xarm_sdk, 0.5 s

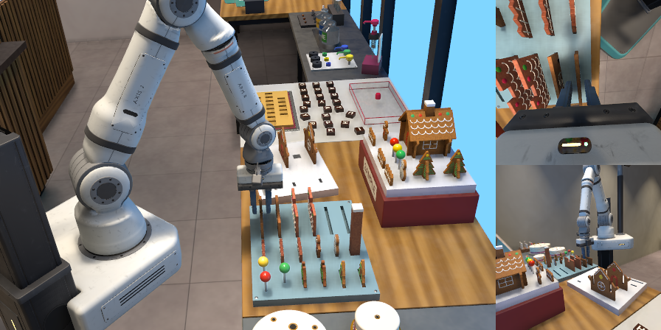R 394 -156 54, -1 0 -100, -65 76 0, 24. Base. Camera -428 -853 874, 63 56 -54, 64 -77 -6
arm.set_servo_cartesian([394.3, -156.3, 53.9, 179.7, -0.2, -139.2])
arm.set_gripper_position(185)
base.move(0.0, 0.0, 0.0)

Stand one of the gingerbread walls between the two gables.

arm.set_servo_cartesian([394.4, -156.2, 38.3, 179.8, -0.3, -139.2])
